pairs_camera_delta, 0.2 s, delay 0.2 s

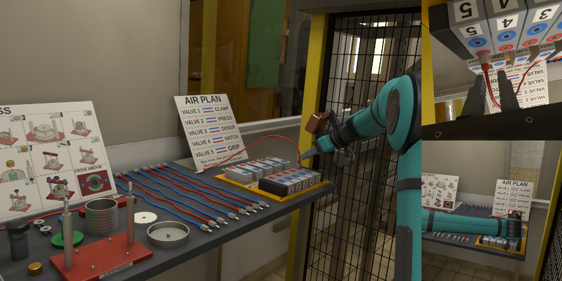R 326 52 1185, -59 44 68, -70 13 -70, 19. Base. Camera 402, 4 -97 -22

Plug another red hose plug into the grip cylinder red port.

position x=-66 y=-39 z=-55 rotation rx=-0.6 ry=-12.6 rz=-8.2
